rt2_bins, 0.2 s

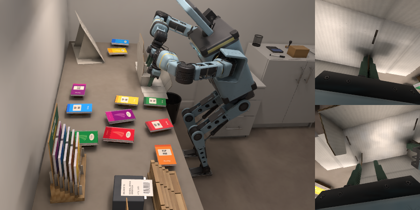R 495 -61 86, 32 1 -95, -2 100 0, 36. L 505 105 17, 28 2 -96, -3 100 1, 3. Base. Camera 807 1685 882, -19 -82 -53, -98 17 10

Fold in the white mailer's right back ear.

0 111 111 148 128 102 128 162 128 128 128 128 128 128 255 128 128 128
